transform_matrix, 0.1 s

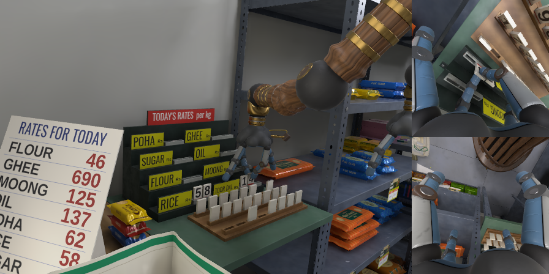R 399 79 181, 0 0 -100, 0 100 0, 195, tips 0 -110 179, 109 0 179, 0 109 179, -109 0 179. L 676 449 80, 1 1 -100, -87 -50 -1, 3, tips 0 11 180, 127 0 171, 0 -12 180, -130 0 170. Base. Camera -397 847 436, 96 -20 -20, -19 -98 7
right matrix: -1.000 0.000 -0.002 0.399 0.000 1.000 -0.002 0.079 0.002 -0.002 -1.000 0.181; gripper: 0.195; thumb: 0.000 -0.110 0.179; index: 0.109 0.000 0.179; middle: 0.000 0.109 0.179; ring: -0.109 0.000 0.179
left matrix: 0.499 -0.866 0.007 0.676 -0.866 -0.499 0.007 0.449 -0.002 -0.010 -1.000 0.080; gripper: 0.003; thumb: 0.000 0.011 0.180; index: 0.127 0.000 0.171; middle: 0.000 -0.012 0.180; ring: -0.130 0.000 0.170
base: 0.000 0.000 0.000

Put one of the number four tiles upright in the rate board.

right matrix: -1.000 0.000 -0.001 0.399 0.000 1.000 -0.001 0.079 0.001 -0.001 -1.000 0.181
left matrix: 0.499 -0.866 0.008 0.676 -0.867 -0.499 0.007 0.449 -0.002 -0.011 -1.000 0.081; gripper: 0.000; thumb: 0.000 0.006 0.178; index: 0.127 0.000 0.172; middle: 0.000 -0.005 0.177; ring: -0.134 0.000 0.167
